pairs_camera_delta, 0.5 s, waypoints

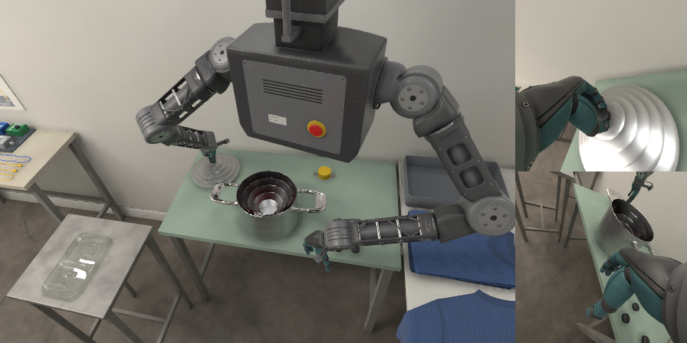R 200 290 1122, 20 78 60, -52 -43 74, 79, tips 15 0 124, 21 93 125, 4 94 126, -12 94 122. L -217 -59 1627, 12 70 71, 42 61 -67, 23, tips 15 -28 123, 24 -66 125, 5 -66 125, -10 -43 56. Base. Camera 1171, -11 -70 -71

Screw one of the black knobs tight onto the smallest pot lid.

R: position x=+1 y=+0 z=-1 rotation rx=+0.0 ry=+0.1 rz=-0.1 grip=-1 thumb thumb_x=+0 thumb_y=+0 thumb_z=+0 index index_x=+0 index_y=+0 index_z=+0 middle middle_x=+0 middle_y=+0 middle_z=+0 ring ring_x=+0 ring_y=+0 ring_z=+0 | L: position x=+3 y=+6 z=-1 rotation rx=+7.9 ry=+50.3 rz=+50.5 grip=-14 thumb thumb_x=+3 thumb_y=-25 thumb_z=-9 index index_x=-3 index_y=+14 index_z=-4 middle middle_x=+0 middle_y=+13 middle_z=-5 ring ring_x=+0 ring_y=+1 ring_z=+0
